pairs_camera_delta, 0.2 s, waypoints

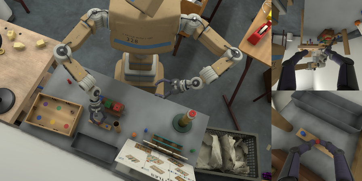R -226 196 1270, 5 82 57, -99 10 -6, 10, tips 0 -12 146, 0 15 147. L 125 -7 1206, -86 14 48, -6 93 -36, 48, tips 0 32 146, 0 -32 146. Base. Camera 2100, 2 -36 -93

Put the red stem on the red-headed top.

R: position x=+0 y=+0 z=+0 grip=-10 thumb thumb_x=+0 thumb_y=+13 thumb_z=-7 index index_x=+0 index_y=-20 index_z=-10 | L: position x=+0 y=+0 z=+0 grip=+1 thumb thumb_x=+0 thumb_y=+1 thumb_z=+0 index index_x=+0 index_y=+0 index_z=+0 | base forward=+0 left=+0 turn_left=+0.0
